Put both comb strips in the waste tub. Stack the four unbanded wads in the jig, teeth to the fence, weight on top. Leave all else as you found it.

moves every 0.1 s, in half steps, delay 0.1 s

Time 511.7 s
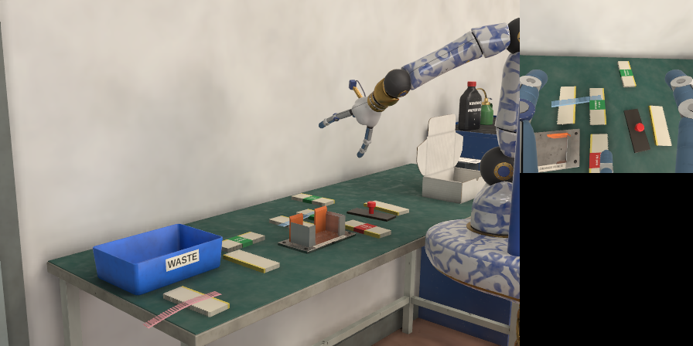C513 R563575710457560567590526534142t500418647i571541647m429541647e663506649

hold
B500502500
B499507500
B498515500
B498523500
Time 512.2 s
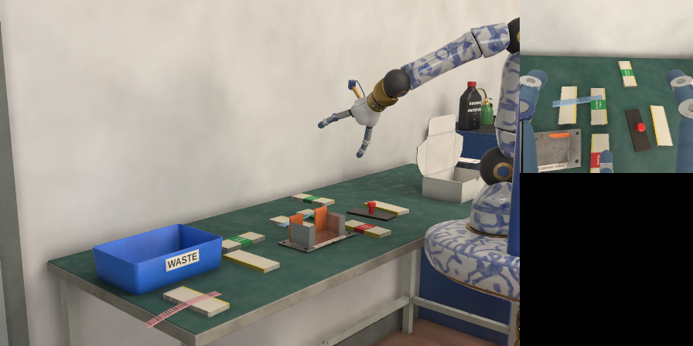C513 R562575709457560567590526534142t500418647i571541647m429541647e662506648

B497530501
B496535501
B496539500
B495543500
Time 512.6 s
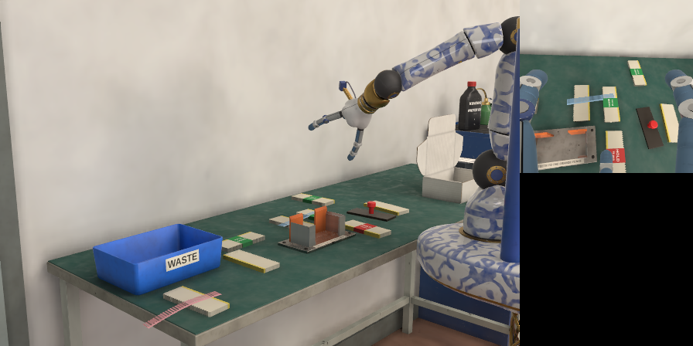C513 R554575699457560567590526534142t500418647i571541647m429541647e654506639

B495546501
B495546501
B495546500
B495545500
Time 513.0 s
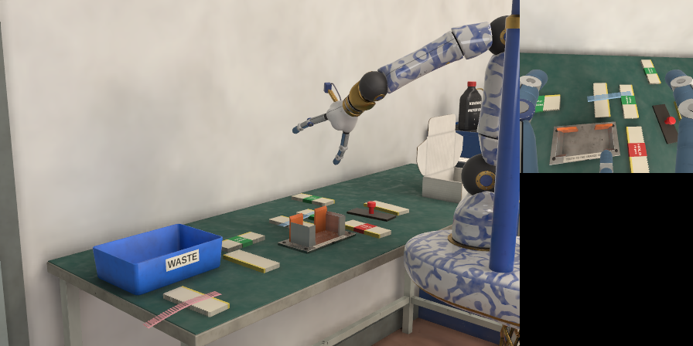C513 R540575682457560567590526534142t500418647i571541647m429541647e642506624

B495543501
B496539501
B497534500
B497528500
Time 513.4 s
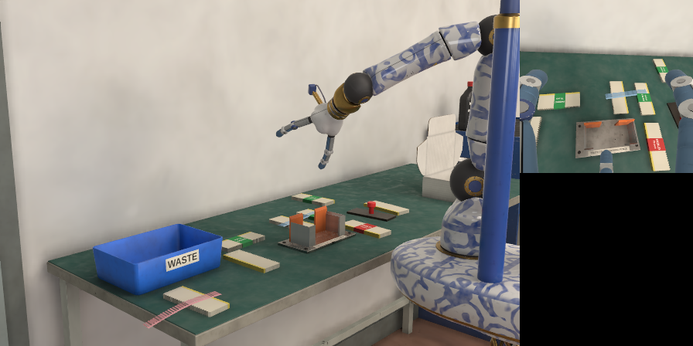C513 R529574668457560567590526534142t500418647i571541647m429541647e630506609

B498521500
B499514500
hold
hold
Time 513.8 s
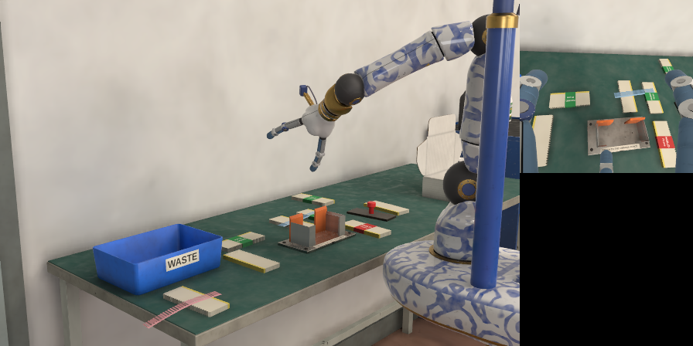C513 R524575661457560567590526534142t500418647i571541647m429541647e624506602

hold
hold
hold
hold
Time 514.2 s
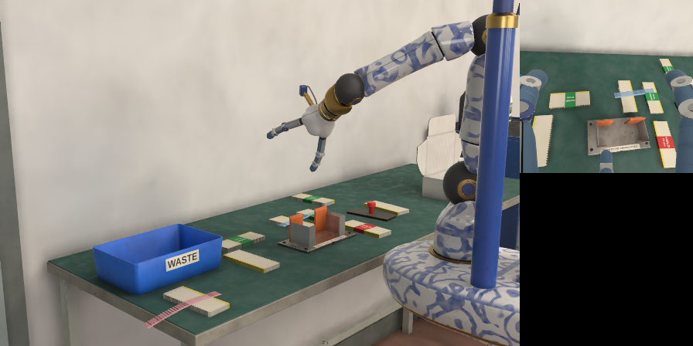C513 R524575662457560567590526534142t500418647i571541647m429541647e624506601

R491500512500500502500t500502500i499499500m501499500
R481504525500498504500t500507500i494497500m506497500
R467512548498492508500t500512500i490494500m510494500
R456520568497486510500t500511500i490495500m510495500
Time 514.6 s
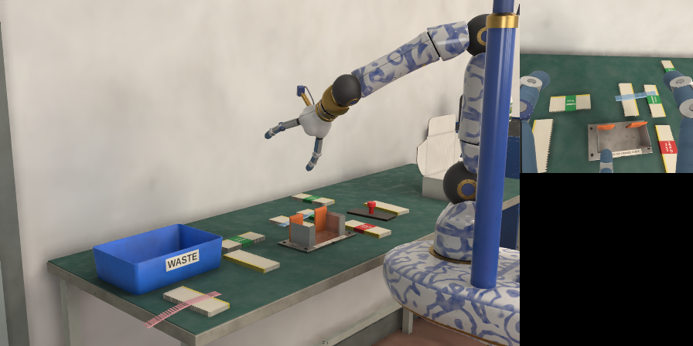C513 R521575666455560567589528535139t500423647i567539647m433539647e622506602

R454532584500476506500t500509500i491495500m509495500
R459544586500468502500t500506500i491495500m509495500
R479540565500472498500t500505500i491494500m509494500
R492528542502480496500t500505500i491495500m509495500
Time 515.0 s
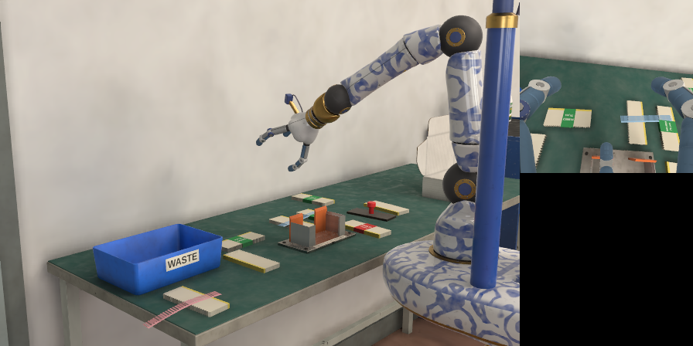C513 R512583682443559557581531550113t500434647i555532647m445532647e610507608

R496520530504484494500t500506500i491495500m509495500
R496524530504484494500t500507500i491495500m509495500e484506529
R496526530502486494500t500508500i490494500m510494500e494506544
R500528532502484492500t500508500i490494500m510494500e503508558
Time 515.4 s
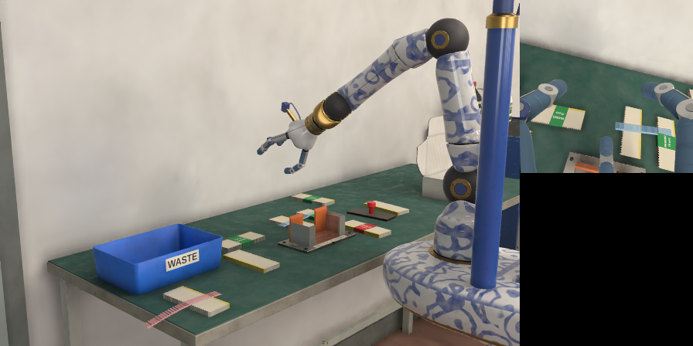C513 R511589689439560551576526560092t500442647i545526647m455526647e604508614

R504532538505476488500t500508500i490494500m510494500e512512575
R506536544507470486500t500508500i490494500m510494500
R508536546509468486500t500508500i489494500m511494500
R513544549511462483500t500511500i495497500m505497500
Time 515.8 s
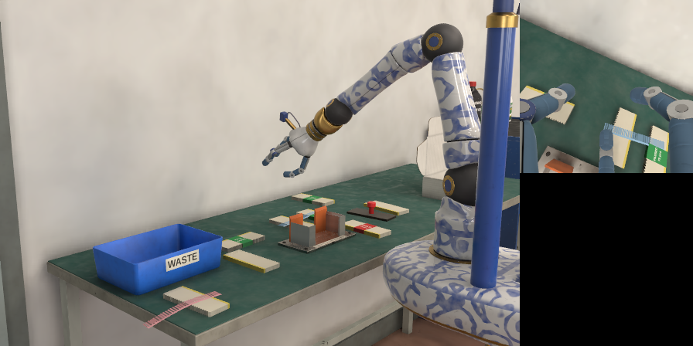C513 R511597697436565542565517574067t500452647i533519647m467519647e606511629

R519554553513452477500t500512499i495497499m505497499e516538585
R523558553515446475500t500513500e515544587
R527554550515444477500t500502500i495497499m505497499e514544577
R528548546517442479500t500508497i486492495m514492495e510544569
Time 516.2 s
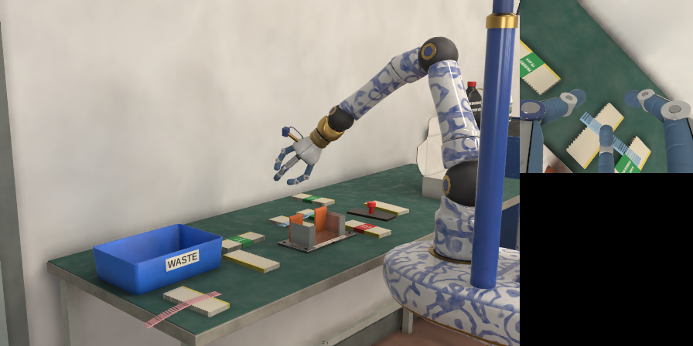C513 R515608707436572525536500593049t500466647i527516646m473516646e609518646

R528546544517442481500t500504499i499500500m501500500
R528542540515442485500t500508498i495497498m505497498
R528538536513440487500t500498502i506504503m494504503
R526532531513440489500t500499502
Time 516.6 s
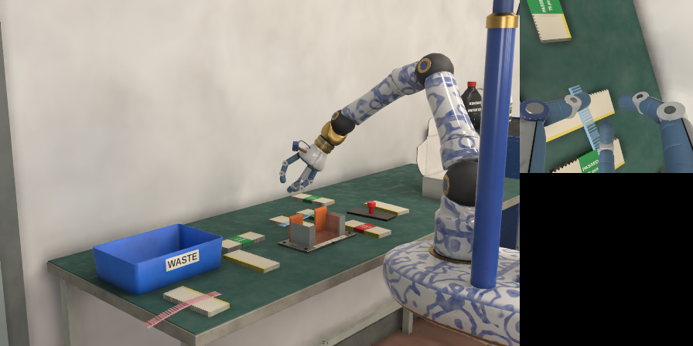C513 R521618715439579505491486599036t500471645i521512645m479512645e611529661

R523528527513440491500
R519526525512440495500t500501500
R519524523510440497500i501500500m499500500
R521524523510440499500
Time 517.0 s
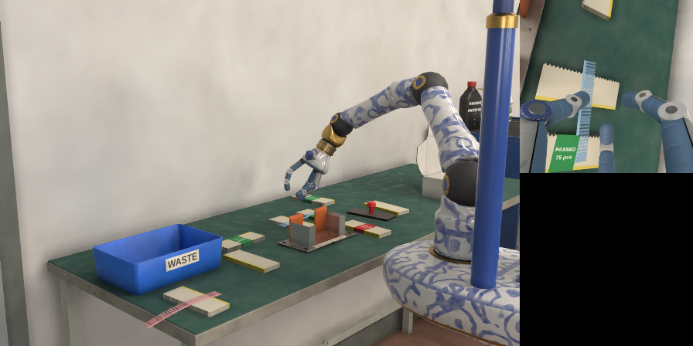C513 R527624721445583486448480583044t500470647i525515647m475515647e612541672

R523526525508440502500
R524528529506442504500
R528532532504446506500
R527528525504458506500
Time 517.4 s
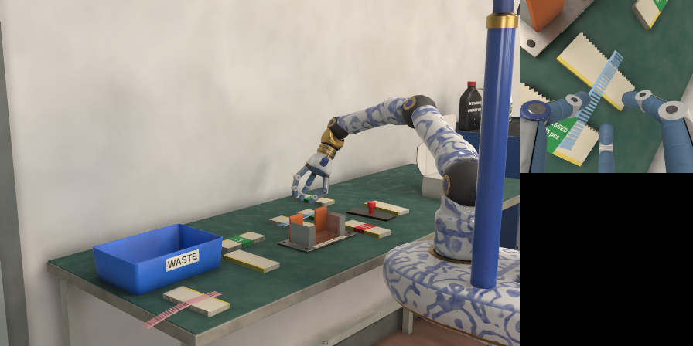C513 R532630726454583468418474551044t500470647i526515647m474515647e608557681

R521522519502474504500
R511510511500488502500
R504504502500496500500
hold
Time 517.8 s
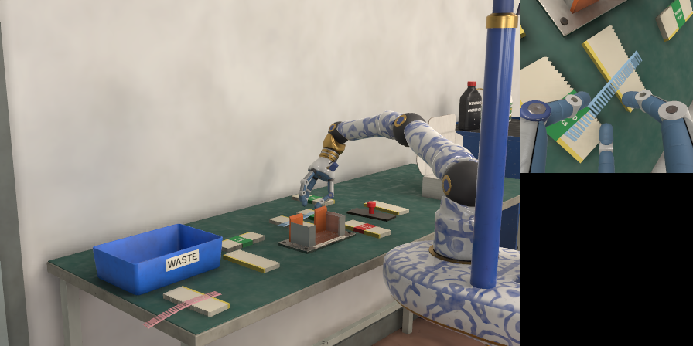C513 R536634729458582461411471536044t500470647i526515647m474515647e603570684

hold
hold
hold
R494506498
R486514493
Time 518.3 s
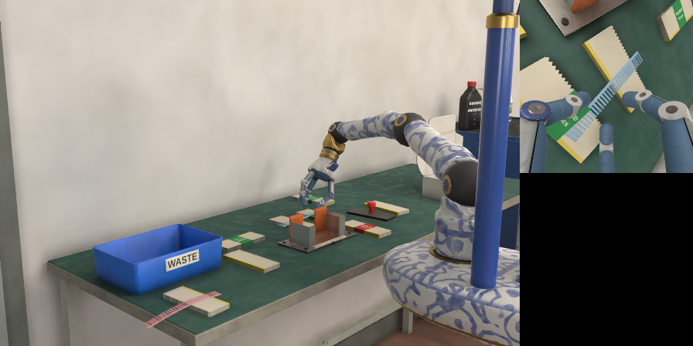C513 R536634729458582461411472536044t500470647i526515647m474515647e603570684

R477524487
R471530482
R475530485
R484526491
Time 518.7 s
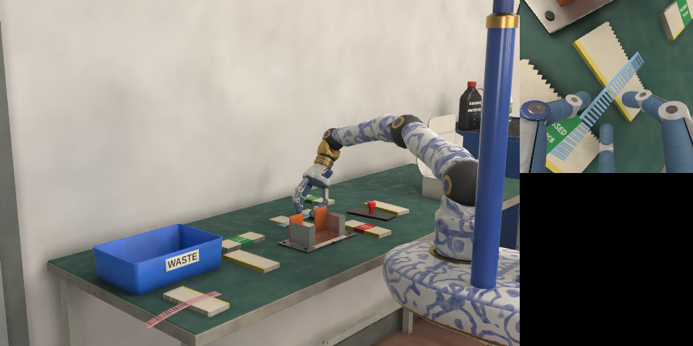C513 R532639727458582461411472536044t500470647i526515647m474515647e601571684

R494522496
R498518496
hold
R498506500
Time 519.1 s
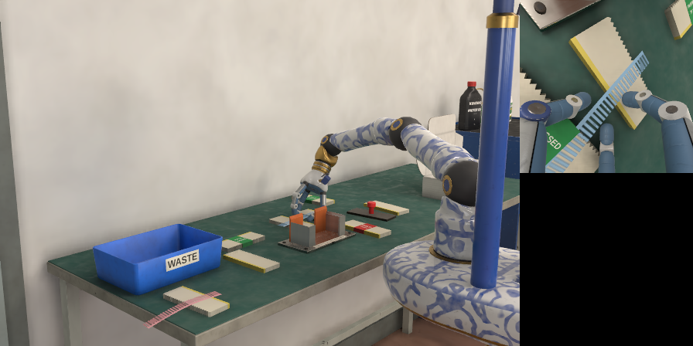C513 R530643725458582461411472536043t500471646i526515647m475516647e600573685

Rt500503501i495497500m504496500
hold
R498506500t500504501i495497500m504497500
Rt500505500i495497500m505497500
Rt500505500i495497500m505497500
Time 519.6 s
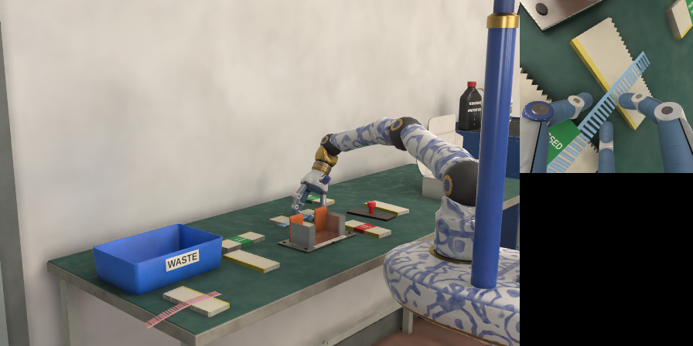C513 R530643725459582461411472536035t500473647i522512647m478513647e600573685

Rt500505500i495497500m505497500
Rt500505500i495497500m505497500
Rt500505500i495497500m505497500
Rt500505500i495497500m505497500
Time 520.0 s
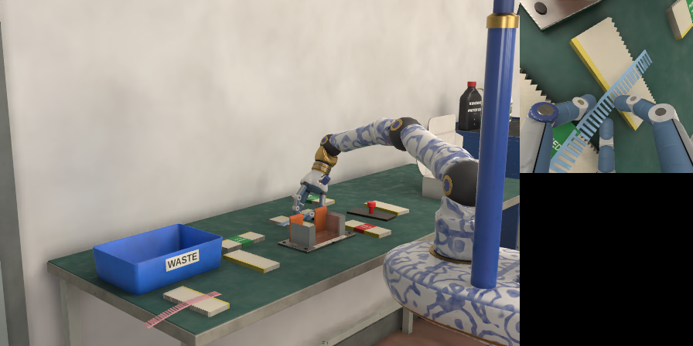C513 R530644725459582461411472536024t500478647i516509647m483510647e600573685

Rt500505500i495497499m506497499
Rt500505500i495497499m506496499
Rt500505500i495497500m506496500
Rt500506500i496498500m505497500
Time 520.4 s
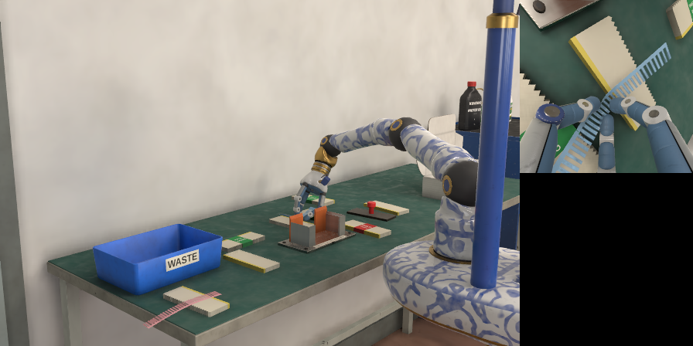C513 R530644725458582461411472536014t500483647i511506647m487508647e600573685

Rt500506499i496498500m506496499
Rt500507499i495497499m507495498
Rt500507499i495497500m507495499
Ri495497500m506495499
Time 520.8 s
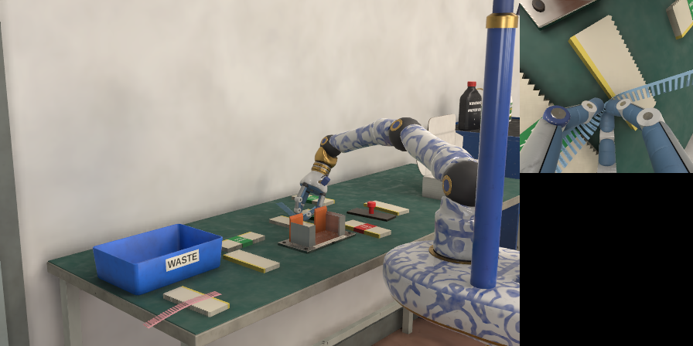C513 R529644725458582461411472536003t500488647i506504647m492506648e600573685

Rt500507499i494497499m507495498
Rt500508499m504497498
Rt500509496i489494494m512492493
Rt500517490i479488485m523486484
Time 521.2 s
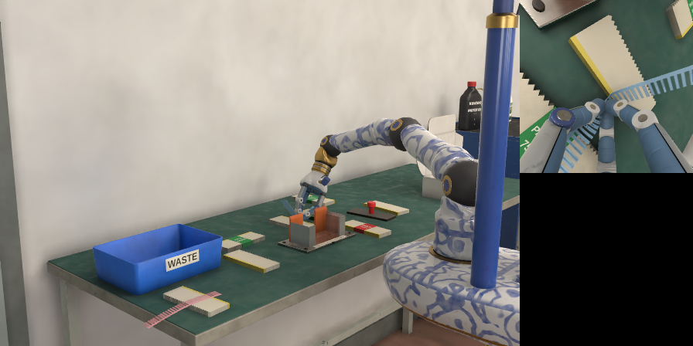C513 R529644725458582461411472536000t500491649i505503649m493505650e600573685

Rt500519489i476486483m526484482
Rt500519489i476486483m526484482
Ri477485482m526485481
Rt500520488m527484480
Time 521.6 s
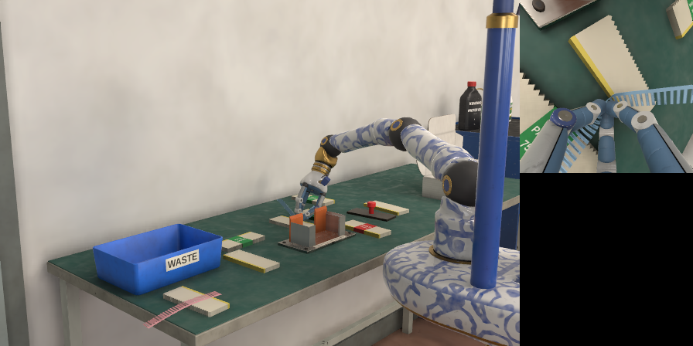C513 R529644725458582461411472536000t500492648i504503648m494504649e600573685

Rt500521488i476485481
Rm528484479
R500494500t500522487i474484480m529484478
R500484500t500520488i476485481m527485480
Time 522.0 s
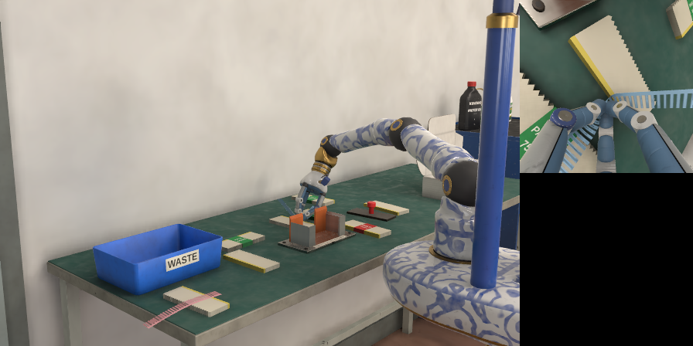C513 R529644725458582461411472536000t500492648i504503648m494503649e600573685

R500470500i477486482
R500456500i476485481
R500454500t500521488m528485479
R500464498t500521487i475485480
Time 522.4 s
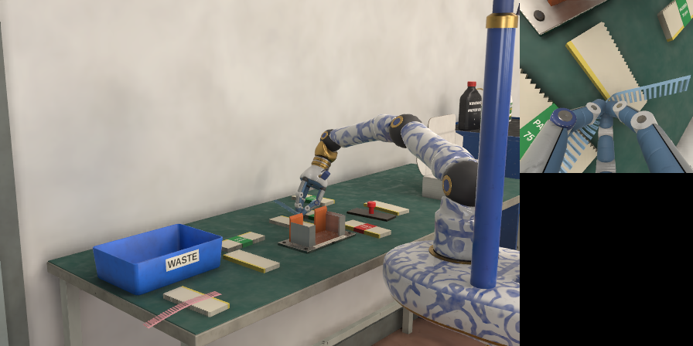C513 R529638725458582461411472536000t500492648i504503648m493503649e600570684

R500478500t500522487m529484478
R500490500i474484479m530484477
Rt500523486i473484478
Rt500524485i472482476m532483474
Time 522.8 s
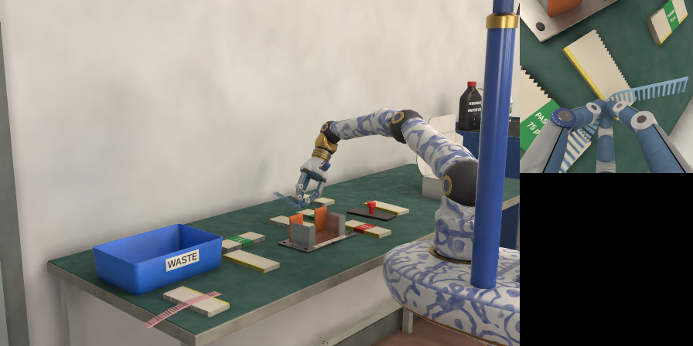C513 R529633725458582461411472536000t500492648i503503648m493503649e600568683

Ri471482475
Rt500525484m533482473
Ri470481474m533482472
Rt500526483i470481473
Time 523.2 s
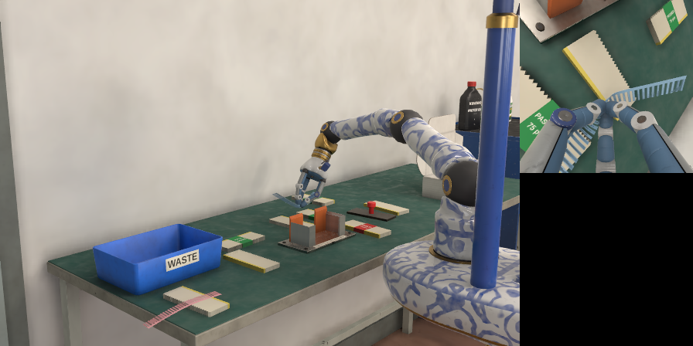C513 R529633725458582461411472536000t500492648i503503648m493503649e600568683

Rm534482471
Ri469481472m535481470
Rt500527482i468480471m535481469
Ri468480470
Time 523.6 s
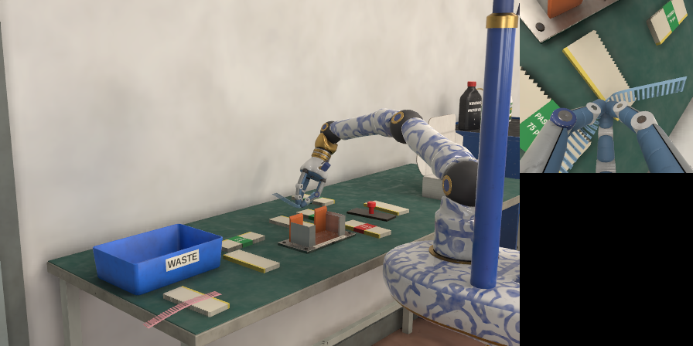C513 R529633725458582461411472536000t500492648i503503648m493503649e600568683

Rm536480468
Rt500528481i467480469m537480467
Ri467479468m537479466
hold
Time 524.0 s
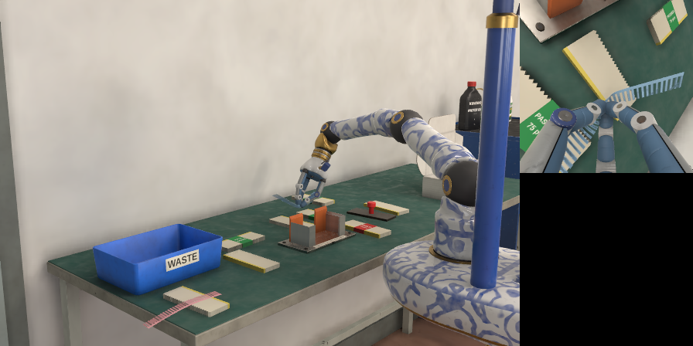C513 R529633725458582461411472536000t500492648i503503648m493503650e600568683

hold
hold
hold
hold
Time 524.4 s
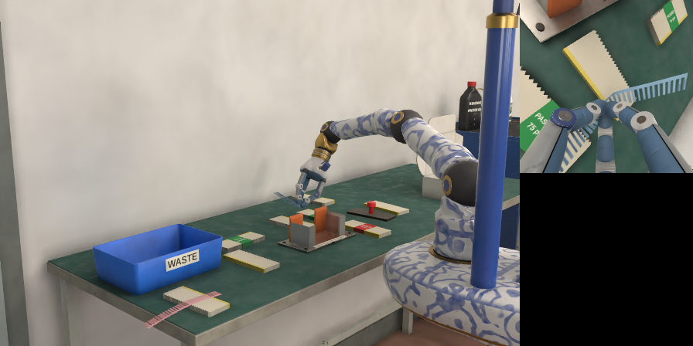C513 R529633725458582461411472536000t500492648i503503648m493502649e600568683

hold
hold
hold
hold
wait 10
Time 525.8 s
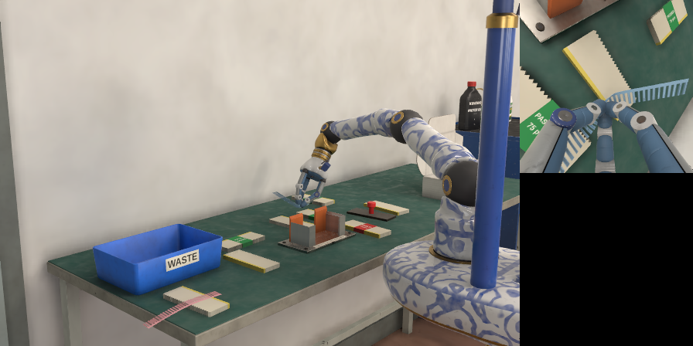C513 R529633725458582461411472536000t500492648i503503648m493502649e600568683

hold
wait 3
R492494492
R481490479
R462482460500502500500
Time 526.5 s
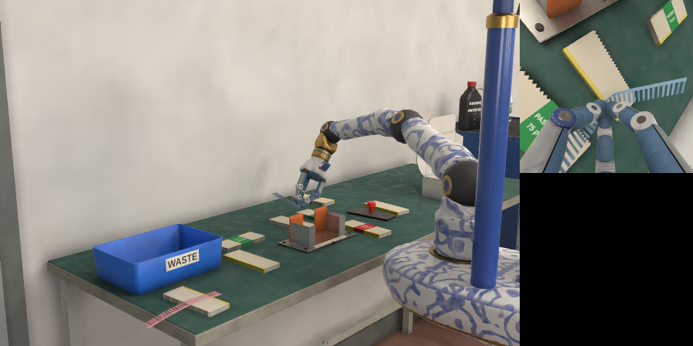C513 R529633725458582461411472536000t500492648i503503648m493502649e600567683

R447474443
R437468433500504500500
R434466426500508500500e495450478
R432468422500510500500
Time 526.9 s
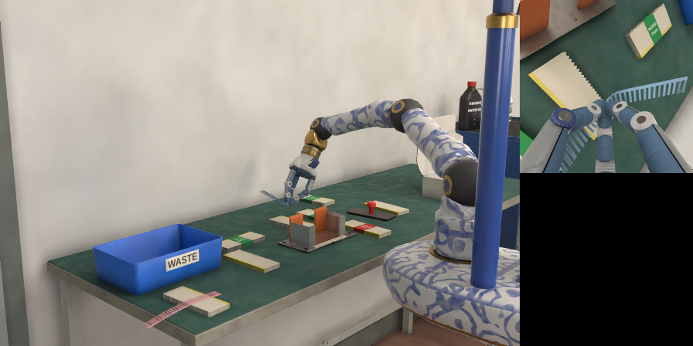C513 R518628714457582462412472537000t500492648i503503648m493502649e599558680

R434468422500508502500
R432470420500508502500
R434470418500508500500
R434472420500506500500
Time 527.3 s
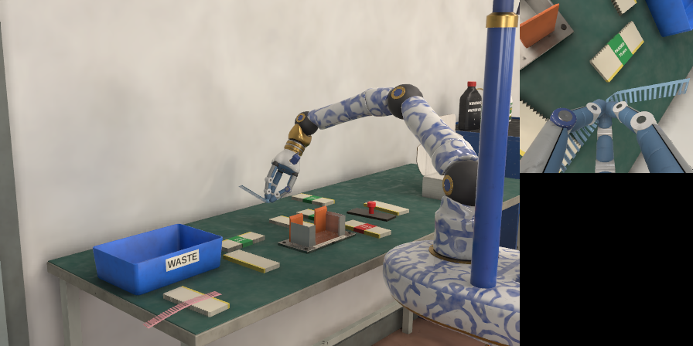C513 R503621697455582465414471543000t500492648i503503648m493502649e596548674

R434472420500506500500
R434474420500506500500
R434476416500506502500
R434478416500508502500
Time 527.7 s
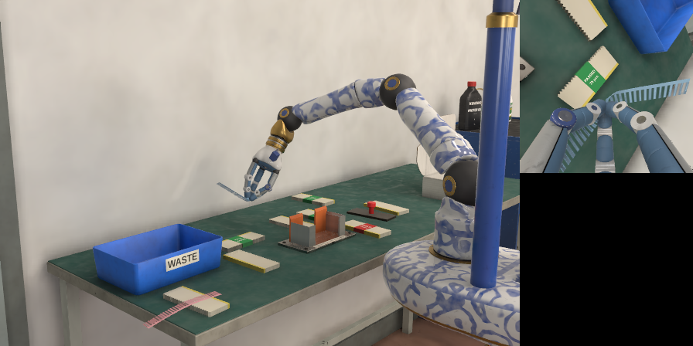C513 R489615679454582467416472547000t500492648i503503648m493502649e588542666

R436480417500508500500
R434482416500506500500
R434486416500506502500
R436488417500506502500
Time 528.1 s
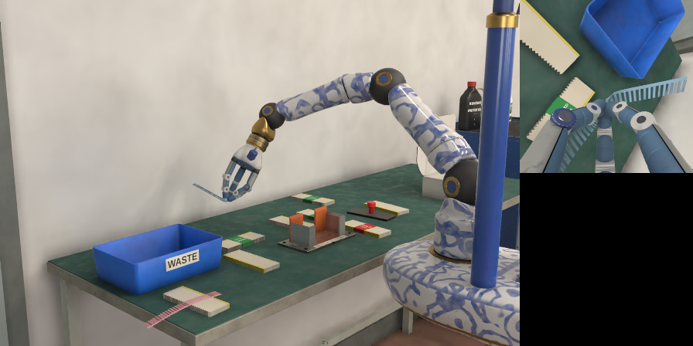C513 R476612664452582470419472551000t500492648i503503648m493502649e579538657

R436492415500506500500
R435498412500506500500
R432504414500508502500
R434512416500508502500e448522457
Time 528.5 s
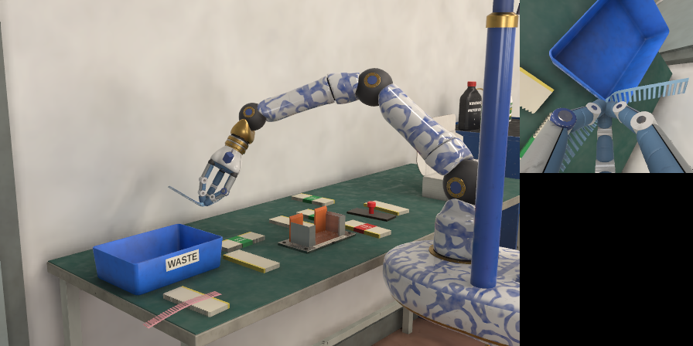C513 R460610643451582472421472555000t500492648i503503648m493502649e569538648

R434520420500508502500
R436536428500508500500
R441552439500508500500
R450570461500508502500
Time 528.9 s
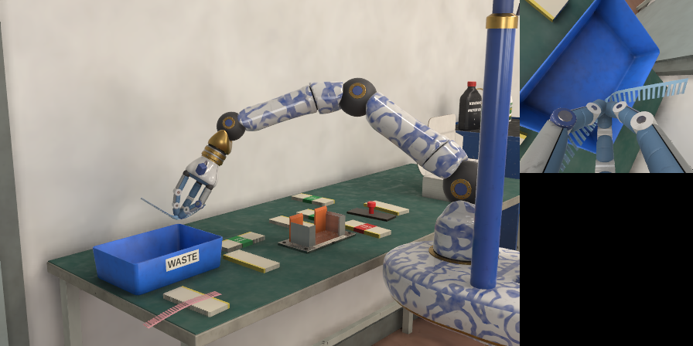C513 R445614626449582475425472559000t500492648i503503648m493502649e556544638

R461582482500506502500
R476584503500504502500
R487578511
R495556512
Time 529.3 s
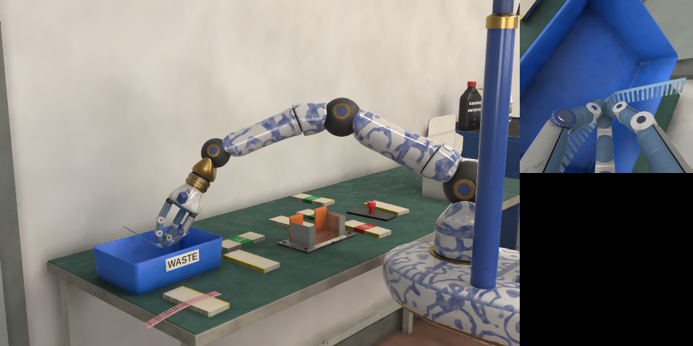C513 R437631621448582476427472563000t500492648i503503648m493501649e547556634

R500536506i468480469m536482468
R502518502t500518487i478486479m526488478
R502506502t500498496i501499494m505500492
Rt500485498i516507498m488510497
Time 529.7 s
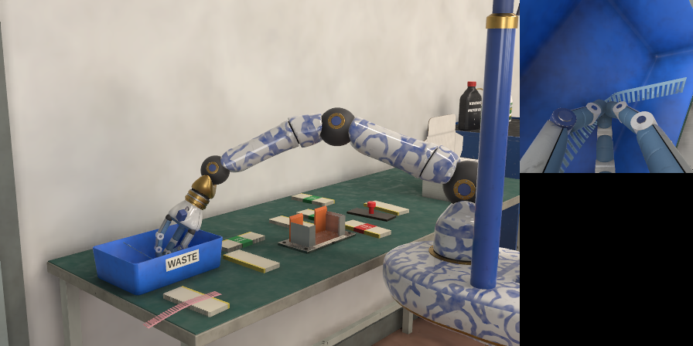C513 R436640622447582477428471563000t500492648i503503648m493501649e545561635

Rt500483500i519509500m485511498
Rt500484501i517509502m485512500
Rt500494501i509505501m492505501
Ri503502501
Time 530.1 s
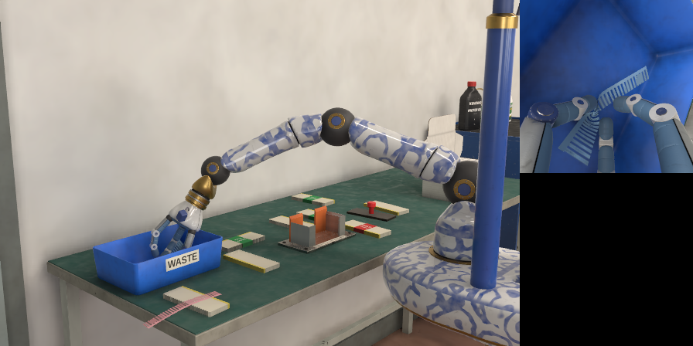C513 R436640622447582477428471563028t500477646i518510646m481511646e545561635

Rt500501500m500499501
Rt500501500
hold
Rm501500500
hold
R500498500
R500488498
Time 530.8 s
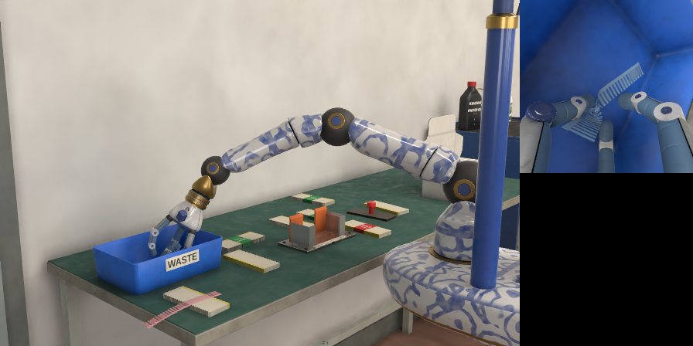C513 R436640622447582477428471563033t500476646i521512647m479512647e545561635

R502474496t500497500i502501500m497501500
R503454484t500495500i504502500m495503500
R504440468502496500500t500495500
R507432446504490498500m497502500
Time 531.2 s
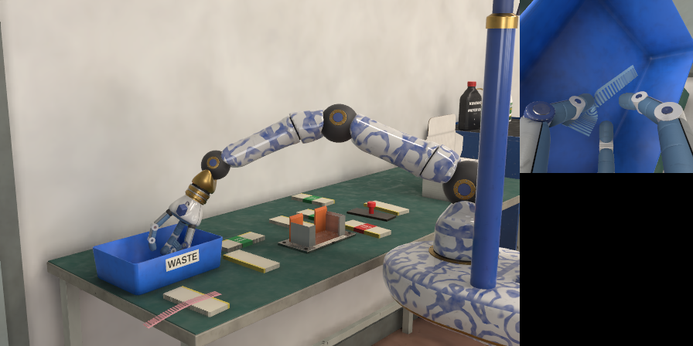C513 R436635621447582477428471563037t500473646i523513647m477513647e546557634

R514432431502486498500
R522440421502484500500
R531454415502484500500
R539474410500486498500
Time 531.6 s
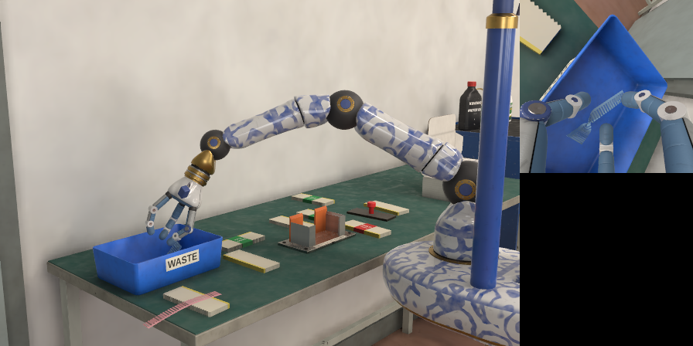C513 R439621607450582474422470555043t500470646i525514647m474515647e549548628

R545492408500486498500
R547512410500486500500
R547528414498488500500
R542542416498486500500
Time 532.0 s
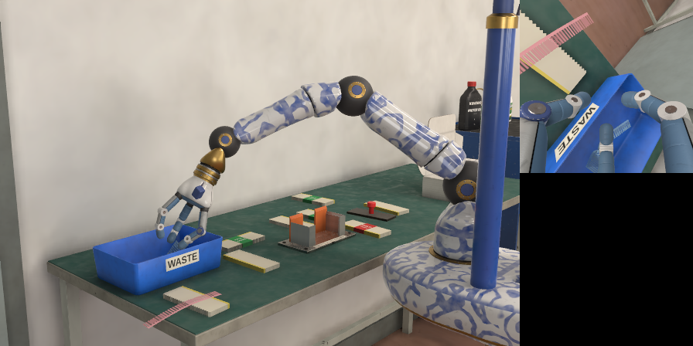C513 R448618587453583470417470547043t500470646i525514647m474515647e553540622

R536548422498486500500
R528552425496488498500
R520548433496490498500
R509536450498492500500
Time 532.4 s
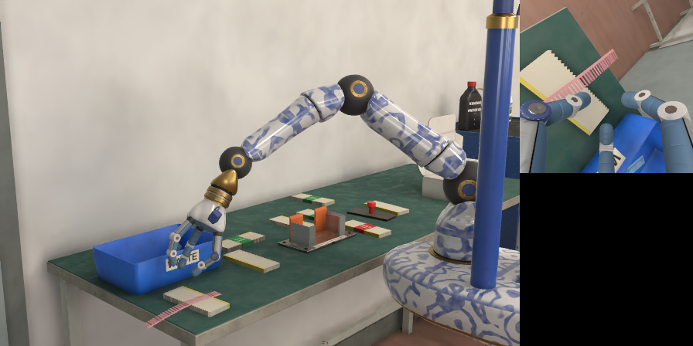C513 R456628570456582464413471539043t500470646i525514647m474515647e552540617

R504522470
R501510488
hold
hold
